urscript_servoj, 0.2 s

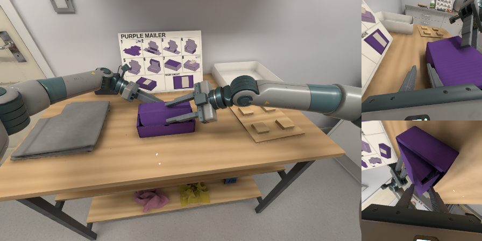R joints 85 53 -86 126 -103 30 -27, 576 -42 101, 34 81 -48, -84 3 -55, 50. L joints 90 22 -106 58 -17 63 -73, 728 -12 32, -17 -86 -48, -96 3 28, 36. Torso joints 530. Base. Camera 138 -14 461, 73 -11 -68, -16 -99 0
servoj([1.4767, 0.9255, -1.5070, 2.1984, -1.8037, 0.5278, -0.4739]) # right
rq_move(155) # right
servoj([1.5683, 0.3847, -1.8478, 1.0086, -0.3017, 1.0979, -1.2729]) # left
rq_move(184) # left
set_torso([0.530])
set_base([0.000, 0.000, 0.0000])

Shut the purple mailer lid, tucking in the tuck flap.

servoj([1.5089, 0.9090, -1.5092, 2.1388, -1.5178, 0.5911, -0.5494]) # right
rq_move(156) # right
servoj([1.5682, 0.3857, -1.8476, 1.0068, -0.3015, 1.1008, -1.2737]) # left
rq_move(183) # left
